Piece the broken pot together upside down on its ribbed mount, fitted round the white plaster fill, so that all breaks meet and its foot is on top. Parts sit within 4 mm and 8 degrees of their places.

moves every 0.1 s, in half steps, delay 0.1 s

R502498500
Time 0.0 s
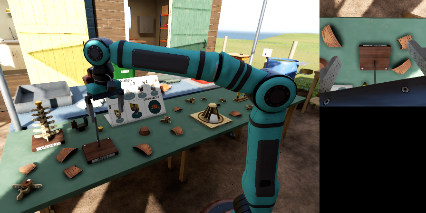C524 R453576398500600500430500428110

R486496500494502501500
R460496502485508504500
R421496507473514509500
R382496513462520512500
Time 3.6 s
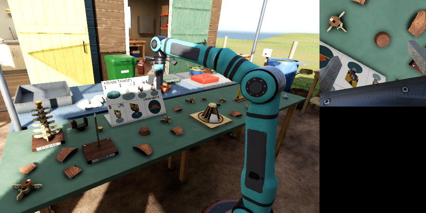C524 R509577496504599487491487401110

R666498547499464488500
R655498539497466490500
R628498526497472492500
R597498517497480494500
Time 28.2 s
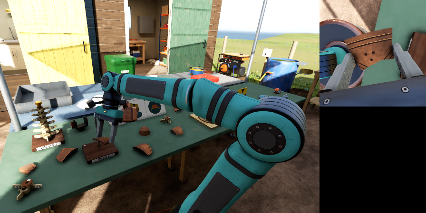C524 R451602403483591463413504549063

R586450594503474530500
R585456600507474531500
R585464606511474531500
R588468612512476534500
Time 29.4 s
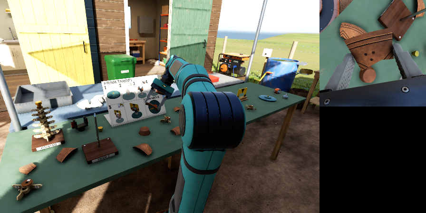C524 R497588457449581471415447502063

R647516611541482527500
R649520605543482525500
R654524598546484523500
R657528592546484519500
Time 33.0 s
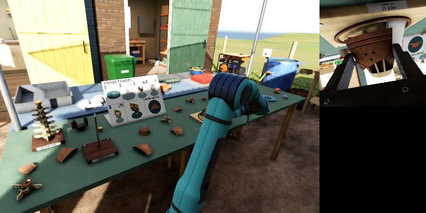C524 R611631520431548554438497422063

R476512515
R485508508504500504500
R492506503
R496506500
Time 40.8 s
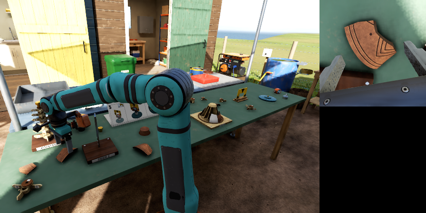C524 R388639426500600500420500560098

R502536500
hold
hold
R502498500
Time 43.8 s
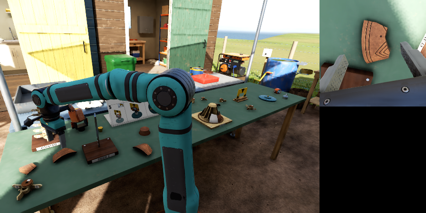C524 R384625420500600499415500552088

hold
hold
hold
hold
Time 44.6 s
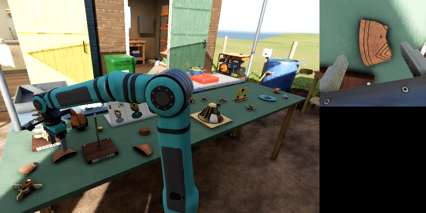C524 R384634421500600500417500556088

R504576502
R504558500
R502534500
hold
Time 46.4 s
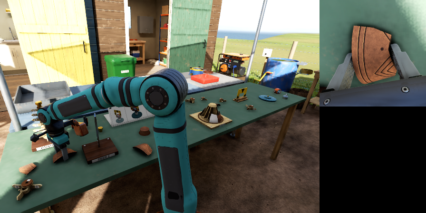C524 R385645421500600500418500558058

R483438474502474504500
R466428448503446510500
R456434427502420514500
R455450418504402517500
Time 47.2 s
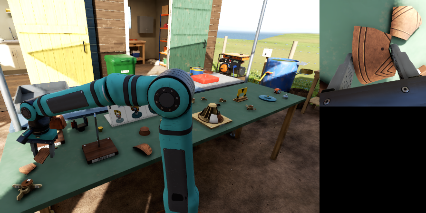C524 R375632404487599499403488478058

R510498485513390511500
R520504500515390508500
R530508515518390504500
R541510531518390502500
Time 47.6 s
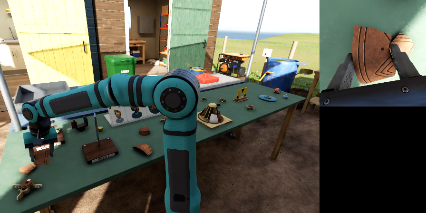C524 R377632402484599498435488425058

R548510542518390500500
R555510548517392496500
R555510550517392492500
R553506550515390490500
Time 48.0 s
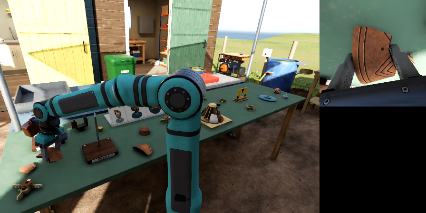C524 R385634410486599498490497401058

R545502543513390487500
R535496532512390485500
R517492514510392485500
R498492496508396487500
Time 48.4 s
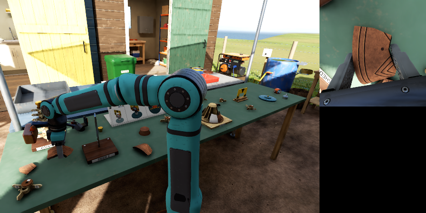C524 R390635415495600499549502413058

R486502484505414491500
R484520482503438494500
R488528485502464496500
R495522491500482498500
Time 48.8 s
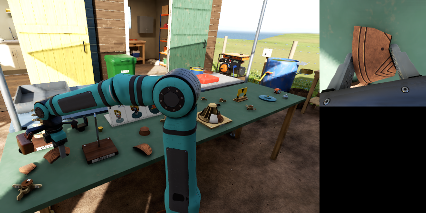C524 R388637413499600501580501440058

hold
hold
hold
hold
R502510500
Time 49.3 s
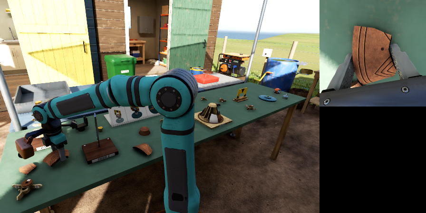C524 R388639413500600500582500442058

R502524500
R502532500
R502532500
R502524500
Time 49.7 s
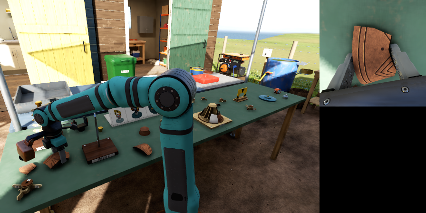C524 R387643413500600500582500442058

R502516500
hold
R502502500500498502522
hold
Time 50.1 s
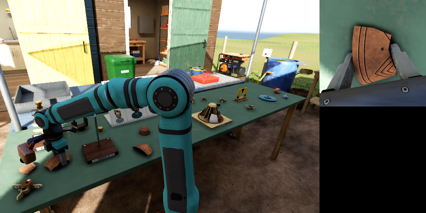C524 R387645413500600500582500442061

hold
R502498500500500500500
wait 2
R502470500500500500530
R502444500500494500500
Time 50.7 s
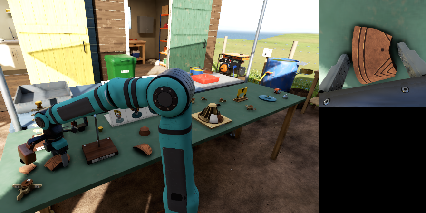C524 R387646413500600500582500443083

R500416498502470502500
R500408498504444502500
R498418498508418505500
R498436498508404503500
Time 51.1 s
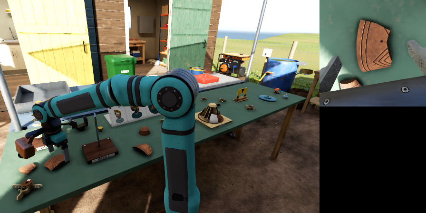C524 R387633412499600501591502458110

R496450498510396503500
R498460498510394501500
R498466498512392501500
R498470498512394499500
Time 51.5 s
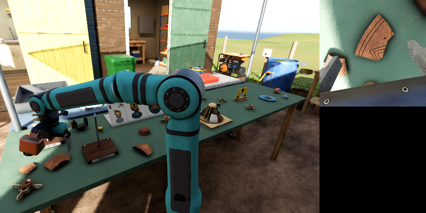C524 R386626412495600505599504515110

R496480498512398499500
R496492500512408499500
R496516502510432499500
R498534504506458499500
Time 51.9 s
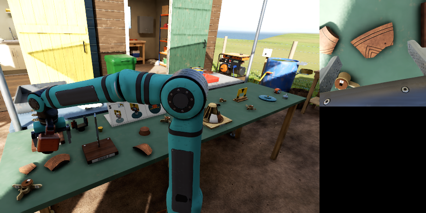C524 R386623412492599508576501565110

R498534504
R500520502
hold
hold
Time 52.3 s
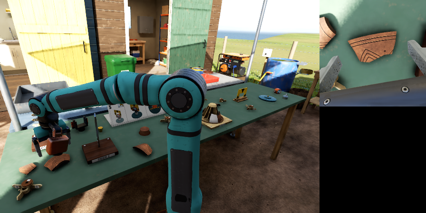C524 R385628412491599508567499574110

hold
R511512493500498502500
R518526486502496502500
R524548481502494502500
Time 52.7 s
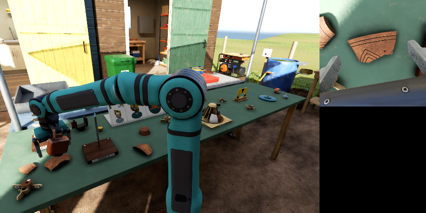C524 R386630412491599508566500575110

R524562481502494502500
R518570486502494502500
R509568493
R502556498
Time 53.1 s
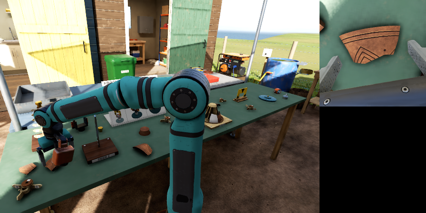C524 R389640409489599509564500577110

R500542502
R500524502
hold
hold
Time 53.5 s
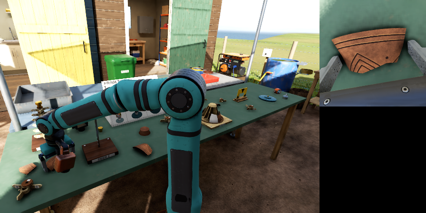C524 R388646409489599509564500577110

hold
R502498500
hold
R502498500500500500477
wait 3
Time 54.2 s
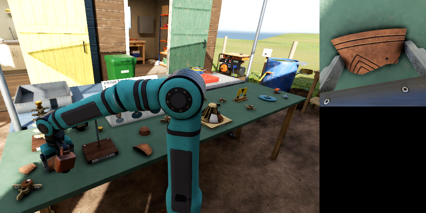C524 R388646410490599509564499577098

R502484504500502502500
R501460510500504502500
R500432534504514504500
R502410571505530509500
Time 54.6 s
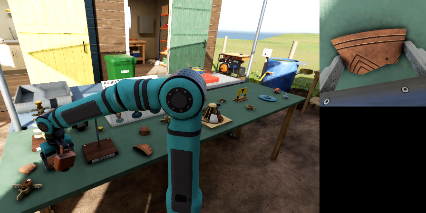C524 R388642411489599510565500576098

R508404610509546513500
R517404639510562515500
R529412654510572517500
R540420661510578519500
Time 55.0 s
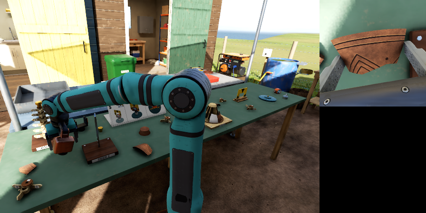C524 R390627430486597517585503553098

R552426663510582519500
R562432662510586519500
R575436659508590521500
R585442656508594521500
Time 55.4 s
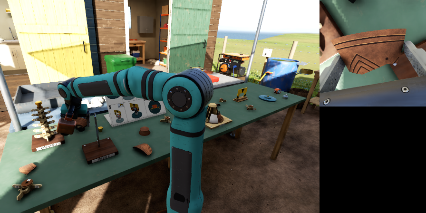C524 R398616456486595528599511509098

R598448652507596523500
R606452647507598523500
R617458640507600523500
R626462635507602523500
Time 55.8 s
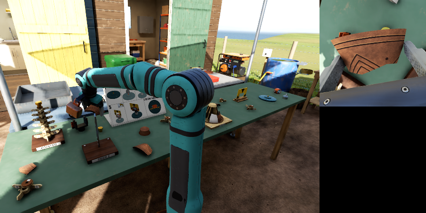C524 R414609480492593537588524458098

R635468626509604525500
R642474618511604525500
R649478611513606526500
R654484602513606524500
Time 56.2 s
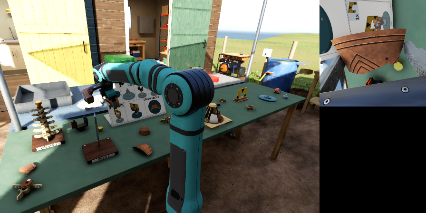C524 R435604500502590542547537420098

R657490594515606524500
R660496584517606524500
R663500575522606523500
R666504565524606523500
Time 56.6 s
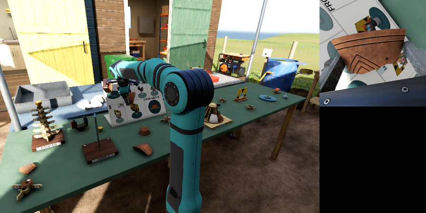C524 R460603515516588545489546412098

R669510557526604521500
R672514547528604521500
R673516539532604520500
R674520531534602518500
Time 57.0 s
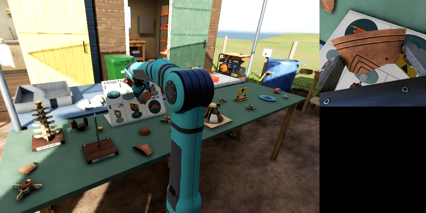C524 R487606524530585543438552441098

R674522524539602514500
R675528518543600513500
R676530510547600511500
R677534502551596510500
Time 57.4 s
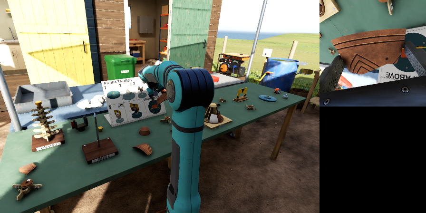C524 R515610528547579540415552495098

R678536494555594508500
R679540486560592507500
R677544480564588503500
R676550473566584501500
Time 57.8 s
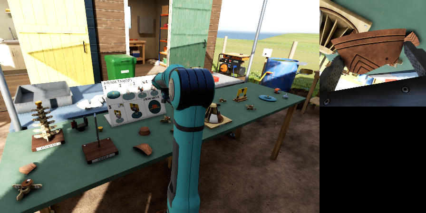C524 R543616527562570535425540553098

R668554473568574500500
R656558475564562499500
R631558480553544498500
R600552491536528498500
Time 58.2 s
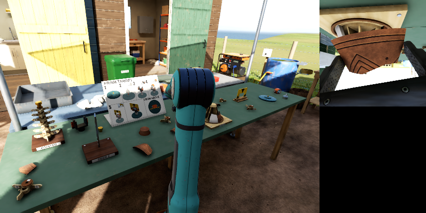C524 R569625524575558532452514586098

R564540499
hold
R514510500
hold
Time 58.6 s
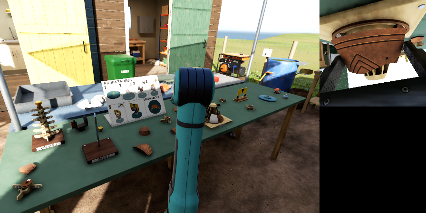C524 R577631524577555533457507590098

hold
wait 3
R498496496
R496496496
hold
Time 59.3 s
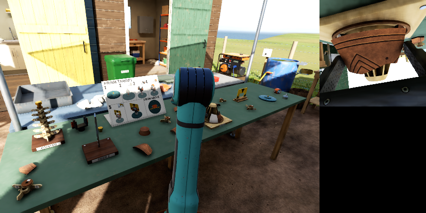C524 R577631524577555533457507590098

hold
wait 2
R512500501505500494500
R523504507508502487500
R533510510510502481500
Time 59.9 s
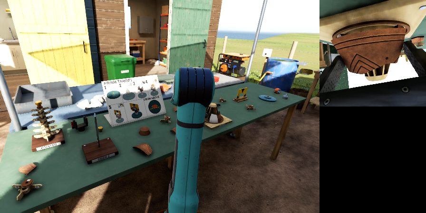C524 R578631524578554533457507590098

R537512512510502481500
R533512510508500485500
R529508507505500491500
R520504504503500494500
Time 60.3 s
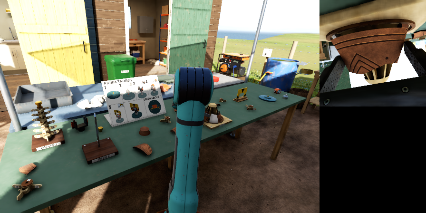C524 R583633527583544535458506591098

R510504501
R502504498
R500506498
R500504498
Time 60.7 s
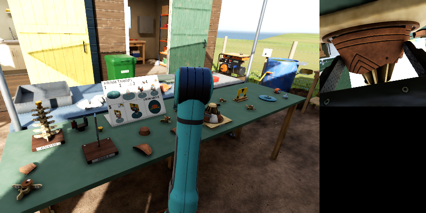C524 R585634527583543535459506591098

R500504498
hold
R498500498502500500510
R498498498
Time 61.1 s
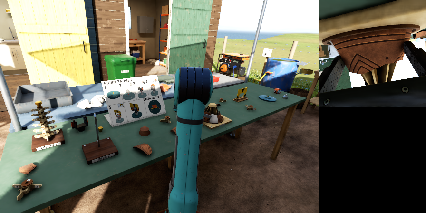C524 R585635527583542535459506591098

hold
hold
hold
hold
R481484488
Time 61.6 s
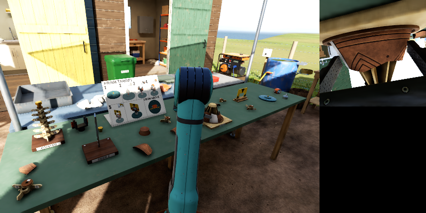C524 R585635527583543535459505591108

R461470473498502502500
R434458442495506506500
R415460412489510511500
R400468384484512518500
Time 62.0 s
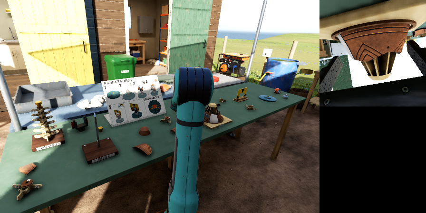C524 R577630520583545532461507592108

R390482369477512524500
R382492364472510531500
R374500365470508537500
R368504370467504543500
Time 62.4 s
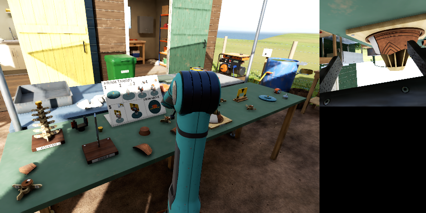C524 R559628500577560521465513593108

R361504376467500547500
R355502379466496551500
R350500383468492553500
R348496384470488555500
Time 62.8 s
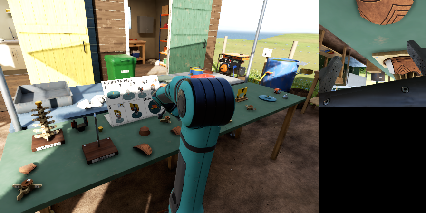C524 R536629480559580509459520589108

R348492386471486557500
R348486386471482559500
R348480386473480561500
R348476382475478562500
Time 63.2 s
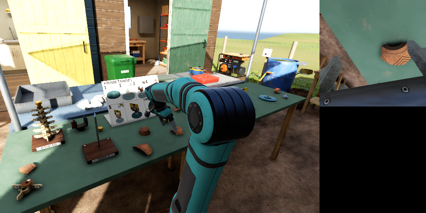C524 R512628462532595500445519581108

R352472381479476562500
R362476382481476562500
R379482390486480557500
R411504414489486545500
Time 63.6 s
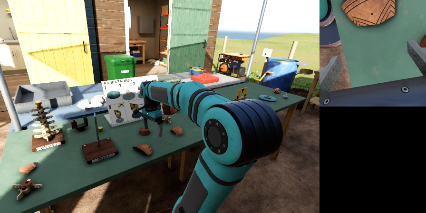C524 R490624444500600491431507572108

R442522441493492529500
R469524468
hold
hold
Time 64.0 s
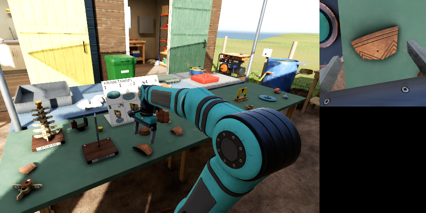C524 R482627436489599488428500569108

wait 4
R502500500
hold
hold
R511512507502502498500
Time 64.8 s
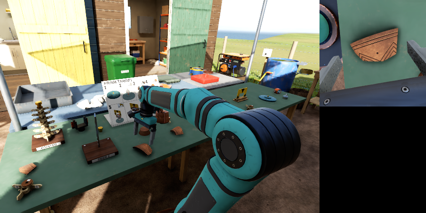C524 R482628436488599488428500569108

R520528516502506498500
R526550523504508496500
R525564525504510496500
R516572516
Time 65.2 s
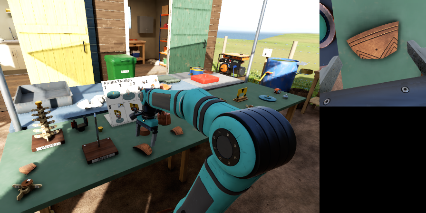C524 R485634439489599490430500572108

R509570507502506498500
R502558498
R500544496
R498526496
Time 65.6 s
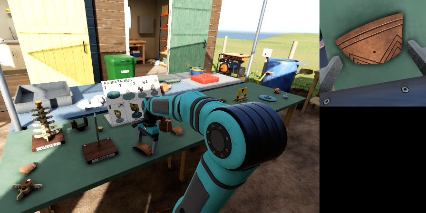C524 R486645440490599491432500574108

hold
hold
hold
R500500500500500500479
hold
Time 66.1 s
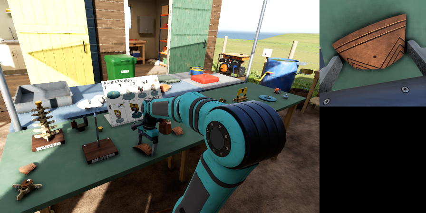C524 R486646440490599491432500574108

hold
hold
R502494498
R500474500500498500500
R498448502500494502500
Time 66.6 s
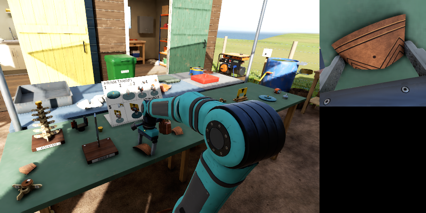C524 R486646440490599490432500573099

R489414509499476506500
R480392516497456512500
R471388527496432520500
R464396534495416526500
